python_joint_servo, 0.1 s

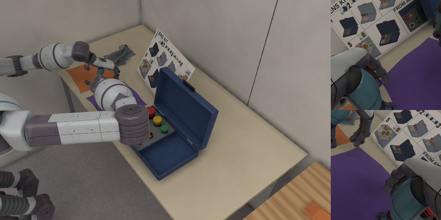R joints -54 138 65 123 43 -62 86, 661 -62 71, 0 0 -100, 98 20 0, 48, tips 22 24 153, 30 92 155, 5 92 155. L joints 69 39 -42 116 36 -83 36, 722 130 73, 2 0 -100, -97 26 -2, 48, tips 22 -24 153, 30 -92 155, 5 -93 155. Torso joints 415. Base. Camera 62 -1129 1263, 46 53 -72, 77 -64 2
right.servo_j([-0.939, 2.403, 1.131, 2.153, 0.752, -1.080, 1.505])
right.gripper.move(0.048)
right.move_thumb(0.022, 0.024, 0.153)
right.move_index(0.030, 0.092, 0.155)
right.move_middle(0.005, 0.092, 0.155)
left.servo_j([1.200, 0.688, -0.735, 2.025, 0.632, -1.442, 0.624])
left.gripper.move(0.048)
left.move_thumb(0.022, -0.024, 0.153)
left.move_index(0.030, -0.092, 0.155)
left.move_middle(0.005, -0.093, 0.155)
torso.move(0.415)
base.move(0.000, 0.000, 0.000)

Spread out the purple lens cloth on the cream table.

right.servo_j([-0.975, 2.418, 1.124, 2.107, 0.702, -1.100, 1.568])
right.move_thumb(0.022, 0.024, 0.154)
left.servo_j([1.151, 0.675, -0.752, 2.059, 0.539, -1.457, 0.707])
